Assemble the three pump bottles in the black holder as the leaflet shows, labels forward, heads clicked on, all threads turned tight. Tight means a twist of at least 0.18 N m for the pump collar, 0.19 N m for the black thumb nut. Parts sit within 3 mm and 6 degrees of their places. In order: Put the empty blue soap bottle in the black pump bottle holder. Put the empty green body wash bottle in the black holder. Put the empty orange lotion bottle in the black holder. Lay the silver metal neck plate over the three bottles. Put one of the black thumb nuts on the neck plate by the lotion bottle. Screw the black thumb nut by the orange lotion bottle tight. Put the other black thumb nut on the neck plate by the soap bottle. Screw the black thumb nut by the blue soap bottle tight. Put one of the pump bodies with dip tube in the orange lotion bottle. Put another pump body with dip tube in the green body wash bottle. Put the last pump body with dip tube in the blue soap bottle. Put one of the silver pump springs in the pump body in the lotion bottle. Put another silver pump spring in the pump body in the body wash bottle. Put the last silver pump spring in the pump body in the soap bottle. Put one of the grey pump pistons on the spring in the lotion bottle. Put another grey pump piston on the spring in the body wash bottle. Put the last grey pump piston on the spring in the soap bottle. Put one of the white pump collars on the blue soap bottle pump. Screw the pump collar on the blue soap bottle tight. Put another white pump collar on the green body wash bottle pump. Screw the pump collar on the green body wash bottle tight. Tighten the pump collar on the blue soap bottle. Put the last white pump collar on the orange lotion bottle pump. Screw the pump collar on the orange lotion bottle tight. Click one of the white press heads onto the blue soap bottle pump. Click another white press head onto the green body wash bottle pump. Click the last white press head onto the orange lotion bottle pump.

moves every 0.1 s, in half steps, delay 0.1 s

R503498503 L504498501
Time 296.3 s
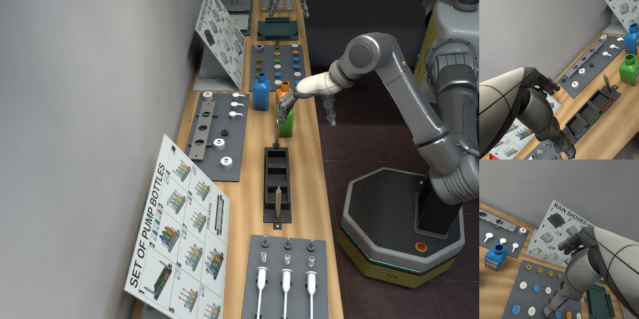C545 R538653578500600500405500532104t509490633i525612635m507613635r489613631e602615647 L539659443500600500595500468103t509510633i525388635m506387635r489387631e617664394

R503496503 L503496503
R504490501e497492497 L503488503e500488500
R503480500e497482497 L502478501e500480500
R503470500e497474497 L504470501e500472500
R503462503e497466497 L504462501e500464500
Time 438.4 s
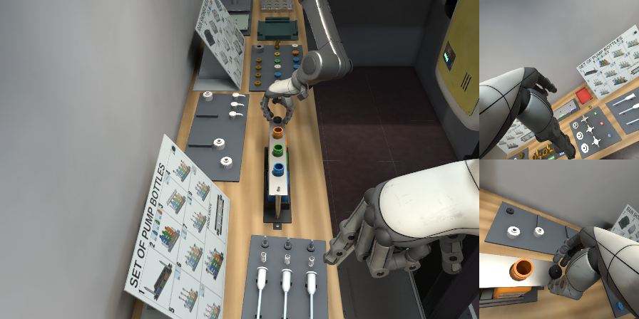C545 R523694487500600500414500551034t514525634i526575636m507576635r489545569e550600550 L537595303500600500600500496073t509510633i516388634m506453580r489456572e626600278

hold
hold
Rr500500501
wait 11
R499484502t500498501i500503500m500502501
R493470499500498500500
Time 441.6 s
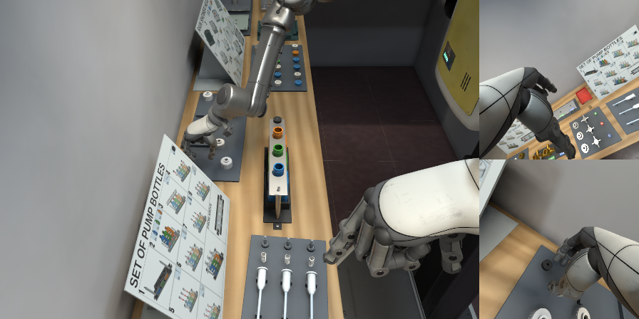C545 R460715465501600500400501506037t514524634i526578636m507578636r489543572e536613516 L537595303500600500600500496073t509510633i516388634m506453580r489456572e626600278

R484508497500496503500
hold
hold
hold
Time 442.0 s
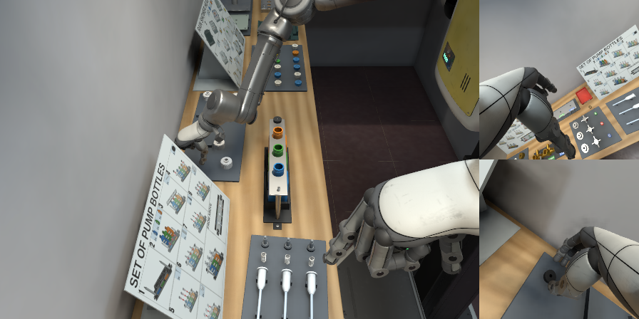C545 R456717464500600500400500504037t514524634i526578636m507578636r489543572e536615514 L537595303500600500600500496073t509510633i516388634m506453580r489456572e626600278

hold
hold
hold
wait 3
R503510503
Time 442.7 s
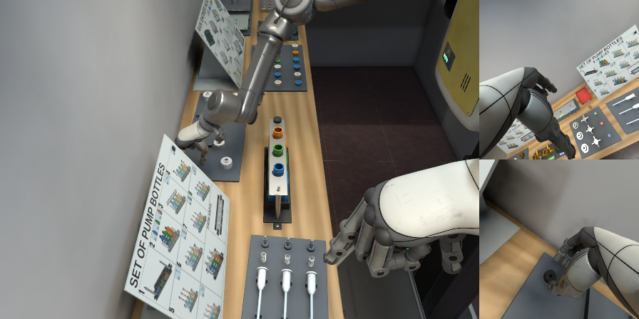C545 R456717464500600500400500504037t514524634i526578636m507578636r489543572e536615514 L537595303500600500600500496073t509510633i516388634m506453580r489456572e626600278

R503522503
R504526501
R503522503
R503514503
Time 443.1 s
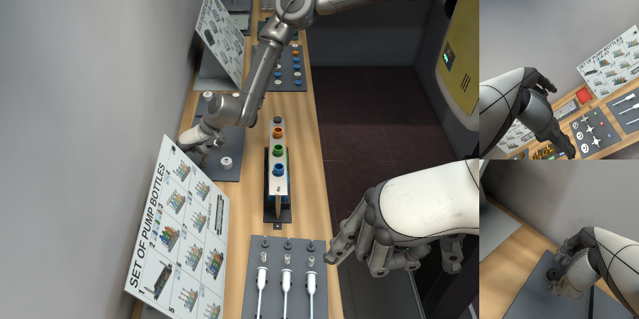C545 R456721464500600500400500504037t514524634i526578636m507578636r489543572e537619512 L537595303500600500600500496073t509510633i516388634m506453580r489456572e626600278

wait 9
Ri500500499
hold
hold
hold
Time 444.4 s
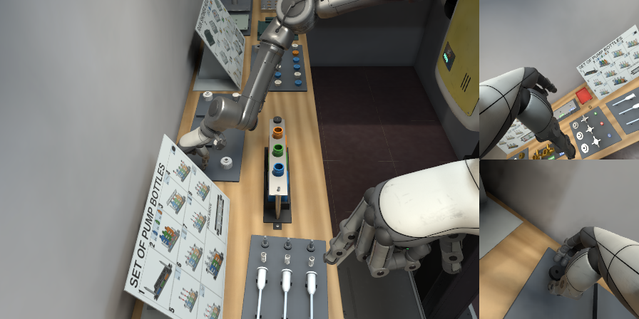C545 R456723465500600500400500504037t514524634i526578635m507578635r489543572e537621512 L537595303500600500600500496073t509510633i516388634m506453580r489456572e626600278

Ri500500501
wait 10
Ri500500499
hold
hold
Rt500501500m500498500
Rt501504500i500496501m500495500
Rt501508500i500493501m500492500
Rt501509501i500490501m500495500
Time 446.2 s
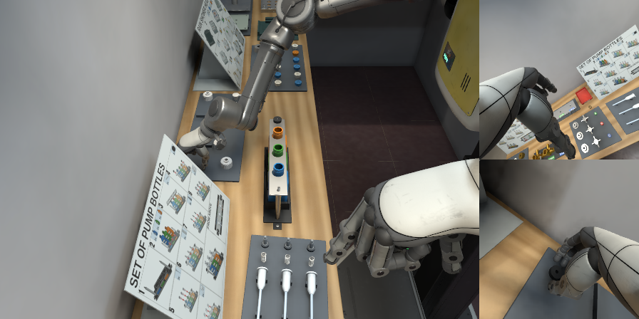C545 R456723465500600500400500504035t514525634i526577635m507576635r489543572e537621512 L537595303500600500600500496073t509510633i516388634m506453580r489456572e626600278

Rt501503500i500495500m500495500
Rt501503500i500495500m500496500
Ri499497499m500498499
Rt501507498i499495498m500497498r500500497
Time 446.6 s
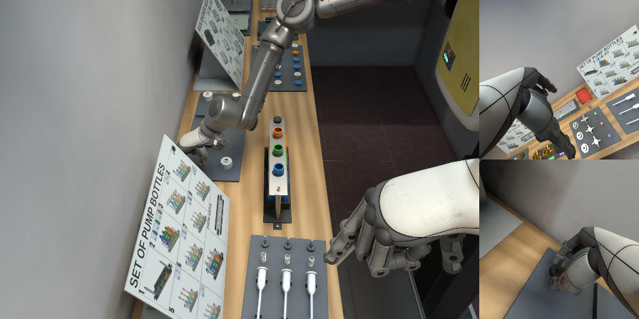C545 R456723465500600500400500504021t515532634i526569636m507568636r489543572e537621512 L537595303500600500600500496073t509510633i516388634m506453580r489456572e626600278

R502496501t501510497i499495498m500497498
R504482501t501510497m500496499r500500497
R508462496t501509498r500500497
R531446479500490500500t500508498i499495499r500500497e492452519
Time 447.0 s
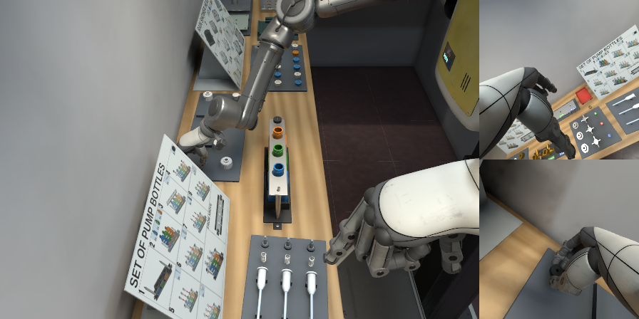C545 R457721464500600500400500504019t516533634i526568635m507568635r489544568e537618514 L537595303500600500600500496073t509510633i516388634m506453580r489456572e626600278

R556438461500480500500t500509498i499494499r500500497e492440528
R574440450500474500500t500509498r500501497e495446527
R579448444498472499500t500509498r500501497e496454517
R582454441500472497500t500509498r500501497e497458510
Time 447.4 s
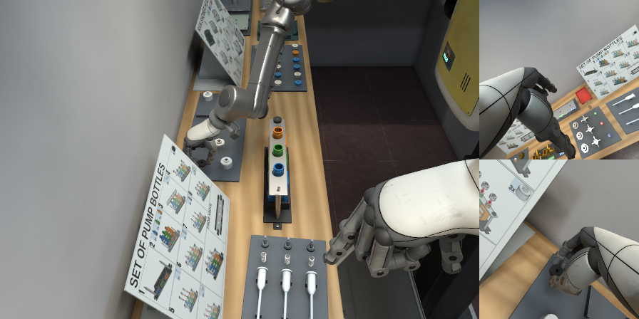C545 R466710457499600500400499491018t516533634i526568636m507568635r489544565e536609519 L538595303500600500600500496073t509510633i516388634m506453580r489456572e626600278

R582458441500472497500t500509498r500501497e494464500
R583458439500470497500t500509497e496466499
R583458439500470497500t500510497r500501498e494466492
R584460440500470497500t500509497r500501499e493468489
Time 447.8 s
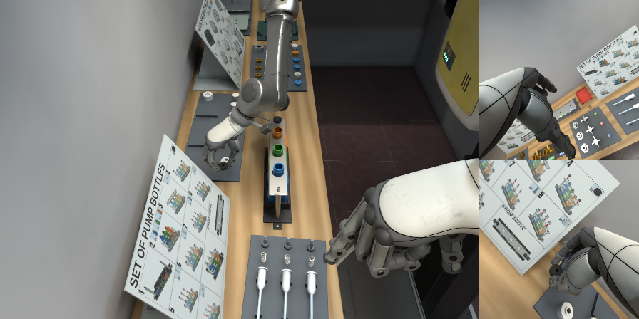C545 R486699442499600500405499468018t516533634i526568636m507568635r489545561e535599521 L537595303500600500600500496073t509510633i516388634m506453580r489456572e626600278

R584460440500470500500t500509498e493468484
R583458439500470500500t500509498r500501500e492468478
R583460439500470497500t500509498e490468468
R583466439500470497500t500509498e490474465
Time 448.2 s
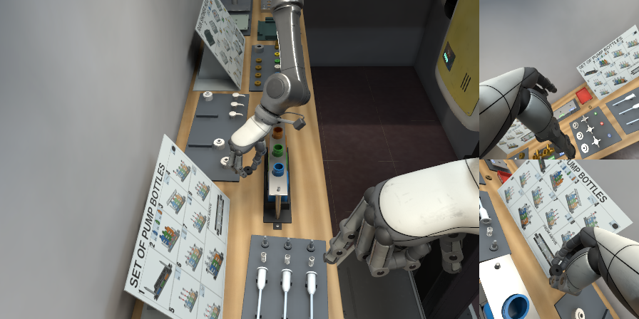C545 R504690428499600500415499448018t516533634i526568636m507568635r489547560e533592516 L537595303500600500600500496073t509510633i516388634m506453580r489456572e626600278

R582472441500472497500t500509498e488482461
R559494458498478499500t500509498e492498467
R534516479500482500500t500509497e495516478
R515520494500456500500t500509497e500504500
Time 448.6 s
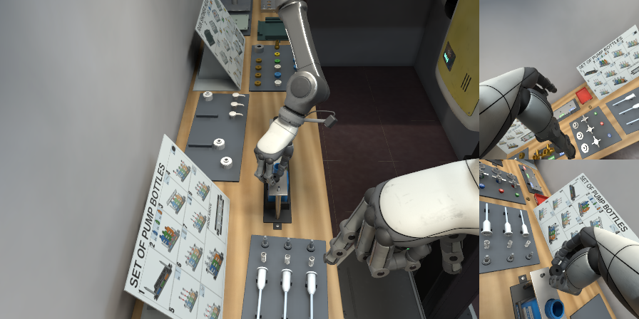C545 R517686417499600500425499434018t516533634i526568636m507568635r489547560e532590511 L537594303500600500600500496073t509510633i516388634m506453580r489456572e626600278

R506508500498420499500t500509497e502472501
R500500503498400499500t500509498
R500496503498396499500t500509498
R500496503500396497500t500509498
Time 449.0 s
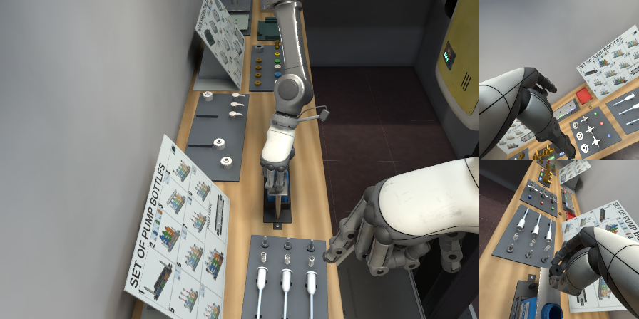C545 R519690416499600500477500403018t516533634i526568636m507568635r489547560e531583507 L537594304500600500600500496073t509510633i516388634m506453580r489456572e626600278

R500496503501396498500t500509498
R500496503501396498500t500509498
R500496503501396498500t500509498e498514409
R500496503501396498500t500509498e500544426
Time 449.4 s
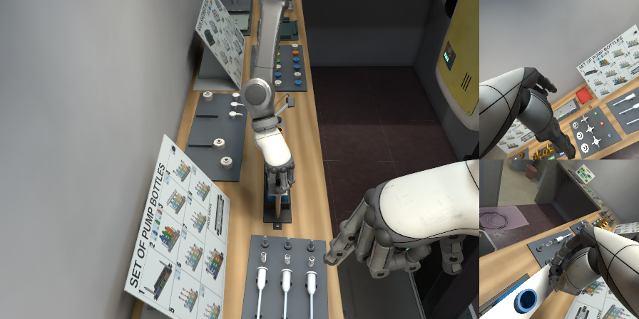C545 R519689416499600500544500410018t516533634i526568636m507568635r489547560e531578494 L537595303500600500600500496073t509510633i516388634m506453580r489456572e626600278

R502496504501396498500t500509498e500570438
R502498504501396498500t500509497e505582436 Le497500500
R502500504503396500500t500509497e512572427
R500498503504398501500t499509497e517556415
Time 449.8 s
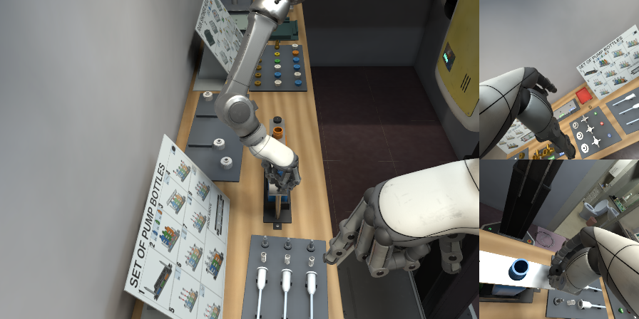C545 R519689416500600498597500477018t516533634i526568636m507568635r489547560e531593477 L537594304500600500600500496073t509510633i516388634m506453580r489456572e626600278

R502500501504398501500t499509498
R502498501504396501500t499509498
R503496503504396501500t499509498e525498421
R505496504503396500500t499509498e517508449
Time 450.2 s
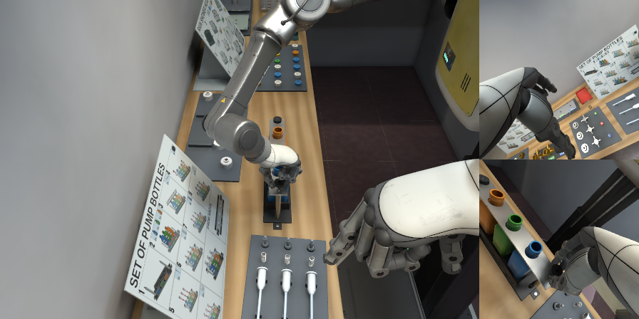C545 R519689416500600499585501552018t516533634i526568636m507568635r489547560e536595461 L537595303500600500600500496073t509510633i516388634m506453580r489456572e626600278

R503498503502396501500t499509498e509516477
R502498504502396501500t499509498e503512490
R500498503503396503500t499509498e502492494
R502498501502396504500t499509498
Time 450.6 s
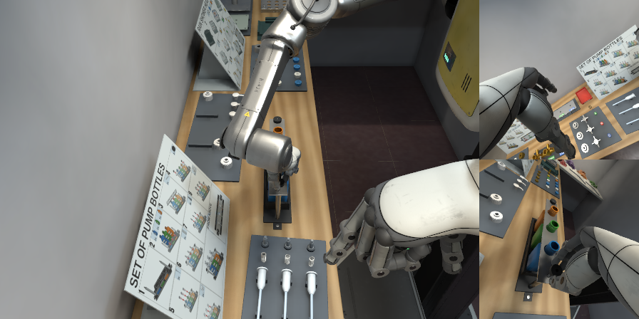C545 R519689416501600499532501595019t516533634i526568636m507568635r489547560e536596460 L537595303500600500600500496073t509510633i516388634m506453580r489456572e626600278

R503496500500396503500t499509497
R502496501502396501500t499509497
R502496501502398501500t499509498
R502496504500398500500t499509498
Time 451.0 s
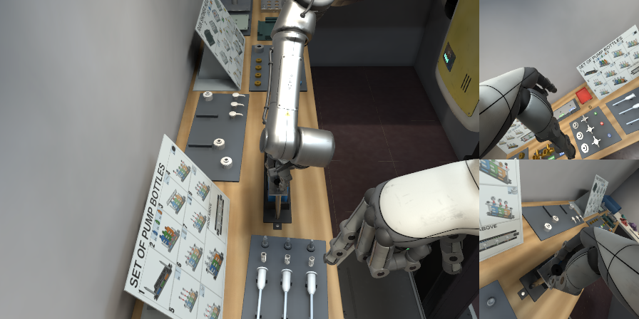C545 R519689416500600500447500585018t516533634i526568636m507568635r489547560e536583460 L538595303500600500600500496073t509510633i516388634m506453580r489456572e626600278

R502498504500398500500t499509498
R502498504500398500500t499509498
R503496503500402500500t499509498
R504496501499438502500t499509497
